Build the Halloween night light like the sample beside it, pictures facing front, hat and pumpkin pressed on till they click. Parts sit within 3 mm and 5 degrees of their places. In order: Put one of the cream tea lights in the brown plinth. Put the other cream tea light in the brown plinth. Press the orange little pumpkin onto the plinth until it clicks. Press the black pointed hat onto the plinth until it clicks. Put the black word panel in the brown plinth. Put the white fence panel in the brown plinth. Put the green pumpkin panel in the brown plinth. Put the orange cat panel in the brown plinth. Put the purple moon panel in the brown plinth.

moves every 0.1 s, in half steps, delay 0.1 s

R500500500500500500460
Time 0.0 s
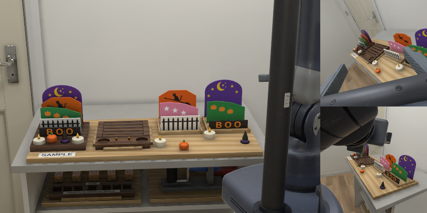C520 R574608618412515545547513587110e589528564

R495506506498500497460
R485518513496500491460
R473534524493500480460
R463546534490500473463
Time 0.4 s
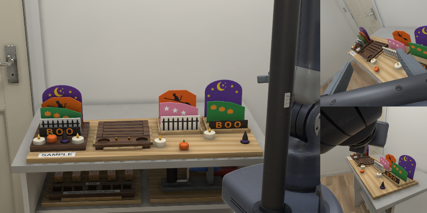C520 R572611620413520545548513587082e589528564

R457554539488500469500
R453560544485500466500
R455560543485500466500
R456558545487502465500
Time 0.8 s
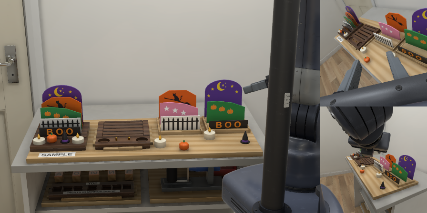C520 R562623629420544541550510586049e587529561

R456558545487502465500
R454558546485500466500
R454558546485500466500
R456558545487500465500
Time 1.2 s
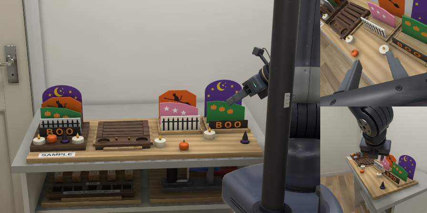C520 R551636638434566535552507585049e589529567

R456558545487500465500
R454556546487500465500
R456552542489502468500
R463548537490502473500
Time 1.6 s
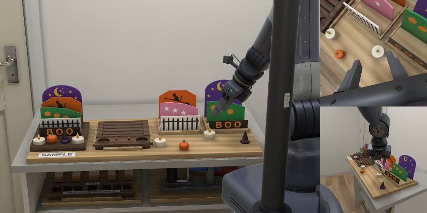C520 R541648647454585527553502585049e584530582

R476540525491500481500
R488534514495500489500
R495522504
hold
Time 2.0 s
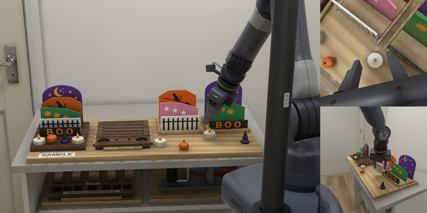C520 R536657652465591522553500585049e577534594

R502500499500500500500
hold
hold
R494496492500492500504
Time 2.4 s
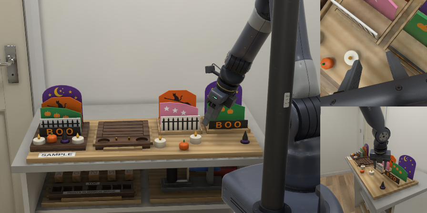C520 R536657652465591522553500585049e576535595

R484494485500482500500
R474492477500474500500
R467490472500468500500
R468492474500470500500
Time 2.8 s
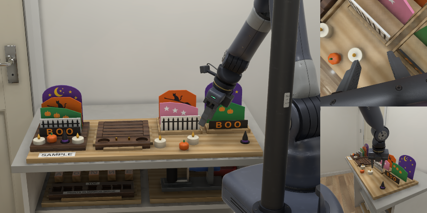C520 R532656648462591517540500592053e575535594

R474498477500474500500
R481506484500482500500
R490512490500490500500
R496508495498494501500
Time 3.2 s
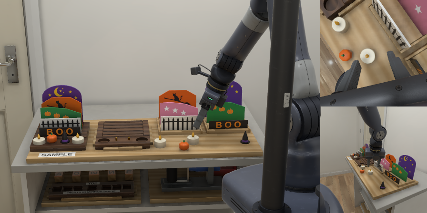C520 R526656644460591510524500597053e574535594

hold
R501498502500500500500
R502500499
R502500499
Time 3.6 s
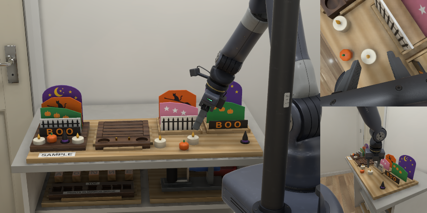C520 R526657644460591509522500597053e573535595

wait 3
R503498500
hold
R502498499
hold
hold
R490510493
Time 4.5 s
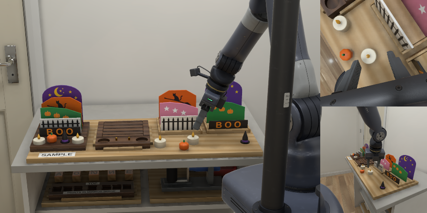C520 R526657644460591509522500597053e573535595

R481524487
R478532486
R483532490
R492528493
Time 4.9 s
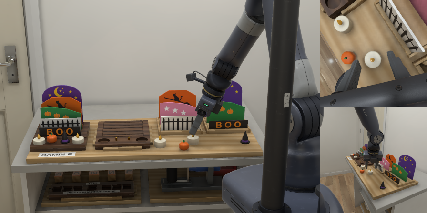C520 R523662642460591509523500597053e569537597

R500524497
R502516499
R500508500
hold
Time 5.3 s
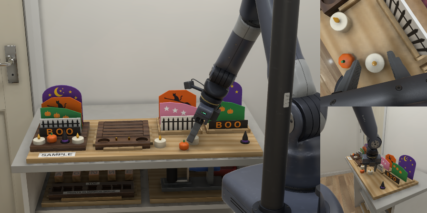C520 R522667641460591509523500597053e566540601

R502500499
R502500499500500500478
hold
hold
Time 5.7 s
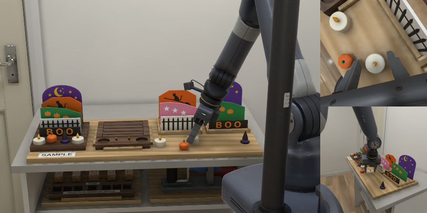C520 R522667641460591509523500597048e566540602

R503498500
hold
hold
hold
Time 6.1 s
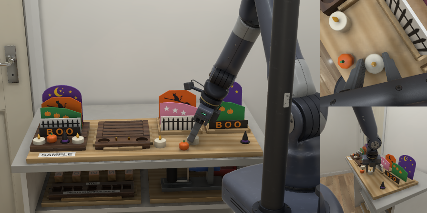C520 R522667641460591509523500597035e566540602

hold
R492482503
R480466507
R453466514500498500500
R428474520500494500500
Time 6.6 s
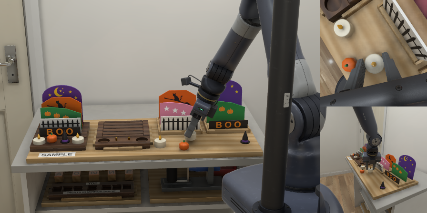C520 R518663642460591509522500597035e567539599

R413480516500494500500
R408482506501494502500
R409484490501494502500
R411484476501494502500
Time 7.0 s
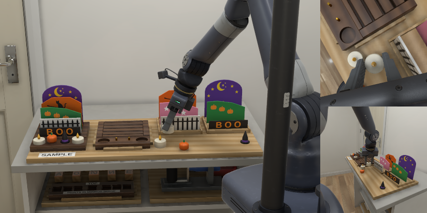C520 R499659645460591507518500598035e560541599

R425488468501494502500
R438492466
R461504477498498501500
R481512487498498501500
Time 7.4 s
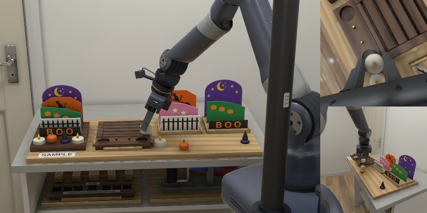C520 R483657638460591506515499599035e552543597

R494510495
hold
hold
hold
hold
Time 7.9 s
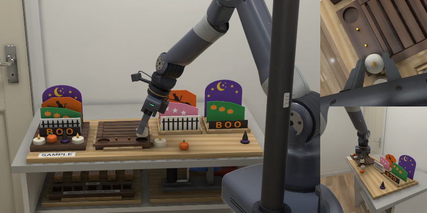C520 R482659637459591506514500599035e550544597

R500504497
R498510494498498501500
R501512494
R502508499
R502508499
